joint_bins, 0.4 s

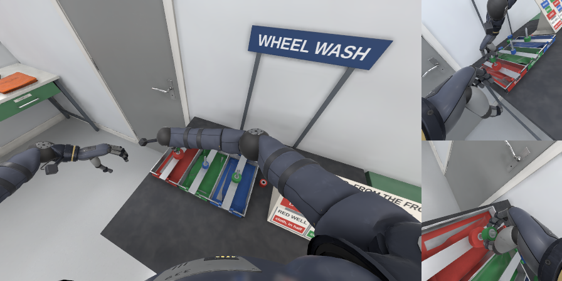R joints 67 -5 -92 61 32 -71 76, 603 103 120, 0 -8 -100, 100 3 0, 27, tips 15 24 124, 24 66 125, 6 67 125, -10 43 56, -22 42 51. L joints 42 64 -55 75 130 -64 -70, 504 343 166, -10 -34 -93, -50 83 -25, 60, tips 15 -9 124, 21 -84 125, 4 -84 125, -13 -84 122, -27 -86 109. Torso joints 848. Base. Head -8 50. Camera 126 -10 715, 64 -9 -77, -14 -99 0

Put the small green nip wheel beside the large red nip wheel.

125 126 127 123 125 132 128 34 128 128 128 128 128 128 128 128 128 128 128 128 128 128 128 128 128 128 128 128 128 128 158 128 128 128 128 128 128 128 128 128 128 128 128 128 128 128 128 128 128 128 128 128
